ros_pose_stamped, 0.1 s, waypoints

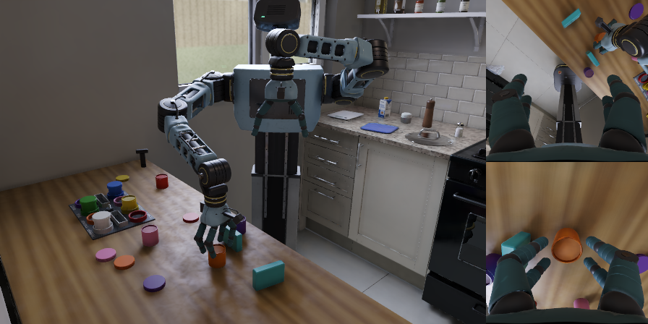R 564 -146 60, 0 0 -100, 85 -52 0, 53, tips 19 -34 131, 19 35 131, -19 35 131, -19 -35 130. L 485 19 379, 0 0 -100, 0 -100 0, 112, tips 19 66 131, 19 -66 131, -19 -66 131, -19 66 131. Base. Camera 1446 32 648, -93 -11 -35, -11 99 0
right_pose: {position: {x: 0.5636, y: -0.1465, z: 0.0598}, orientation: {x: 0.872, y: 0.490, z: 0.000, w: 0.001}}
right_gripper: {position: 0.0531}
right_thumb: {thumb_x: 0.0186, thumb_y: -0.0343, thumb_z: 0.1305}
right_index: {index_x: 0.0186, index_y: 0.0349, index_z: 0.1309}
right_middle: {middle_x: -0.0186, middle_y: 0.0349, middle_z: 0.1309}
right_ring: {ring_x: -0.0186, ring_y: -0.0347, ring_z: 0.1305}
left_pose: {position: {x: 0.4845, y: 0.0189, z: 0.3788}, orientation: {x: -1.000, y: 0.000, z: 0.001, w: 0.001}}
left_gripper: {position: 0.1117}
left_thumb: {thumb_x: 0.0186, thumb_y: 0.0661, thumb_z: 0.1310}
left_index: {index_x: 0.0186, index_y: -0.0661, index_z: 0.1310}
left_middle: {middle_x: -0.0186, middle_y: -0.0661, middle_z: 0.1310}
left_ring: {ring_x: -0.0186, ring_y: 0.0661, ring_z: 0.1310}
base: {forward: 0.0000, left: 0.0000, turn_left: 0.000}

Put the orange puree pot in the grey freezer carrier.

right_pose: {position: {x: 0.5636, y: -0.1465, z: 0.0458}, orientation: {x: 0.872, y: 0.490, z: 0.001, w: -0.002}}
right_gripper: {position: 0.0445}
right_thumb: {thumb_x: 0.0186, thumb_y: -0.0294, thumb_z: 0.1305}
right_index: {index_x: 0.0186, index_y: 0.0300, index_z: 0.1309}
right_middle: {middle_x: -0.0186, middle_y: 0.0300, middle_z: 0.1309}
right_ring: {ring_x: -0.0186, ring_y: -0.0298, ring_z: 0.1305}
left_pose: {position: {x: 0.4851, y: 0.0191, z: 0.3787}, orientation: {x: -1.000, y: 0.000, z: 0.001, w: 0.001}}
base: {forward: 0.0000, left: -0.0001, turn_left: 0.000}
